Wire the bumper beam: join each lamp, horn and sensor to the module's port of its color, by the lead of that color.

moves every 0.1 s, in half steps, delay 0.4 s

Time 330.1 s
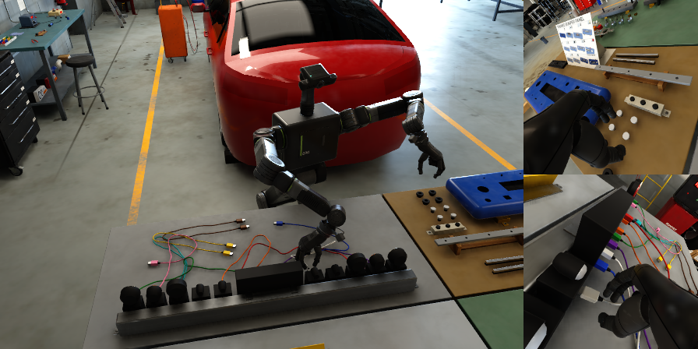C534 R535786525501599486401499485024t515527625i524566625m506567625r490540566l479539560e499706570 L672744613494599488411500546044t515483625i523424626m507424625r490460566l479461559e677701706

R493500499t500506500i500495500m500495500
R491500498t500505500i500495500m500494500
R493500496t500505500i500495500m500495500
R494500498t500505500i500495500m500494500
R496500499t500505500i500495500m500494500
Rt499505500i500495500m500494500
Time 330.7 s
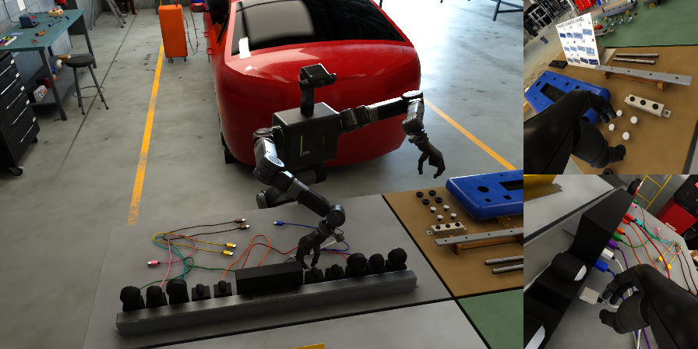C534 R535786525501599487401499485014t515533625i524562625m506562625r490540566l479539560e499706570 L672744614494599488411500546044t515483625i523424626m507424625r490460566l479461559e677701707

Rt499506499i500495500m500494499
R498498499t499508499i500499500m500493499
R500498497t499504499m500492499
R504498493t500512496i498494498m499494497l500500499
R506498487t502527489i496486495m498487492r500501498l500501498
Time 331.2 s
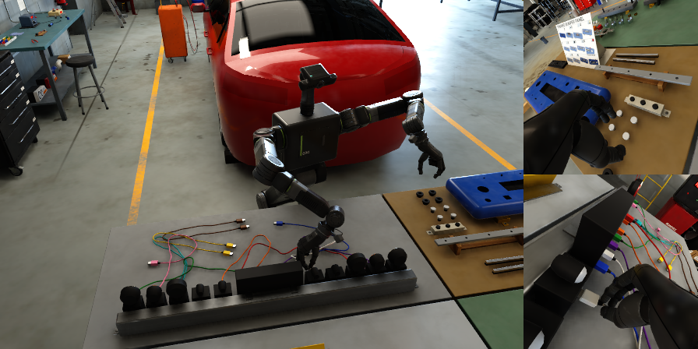C534 R534786524501599487401499485002t515538626i524555626m507555627r490540566l479539560e498706570 L672744613494599488411500546044t515483625i523424626m507424625r490460566l479461559e677701706

R508498481t504540479i495479491m497482487r500500497l501500497
R509496476t506543476i495478490m498480487r500500497l501501497
R509494474r500500497
R507494472r500500497l501500498
R505496473r500500497l500500498
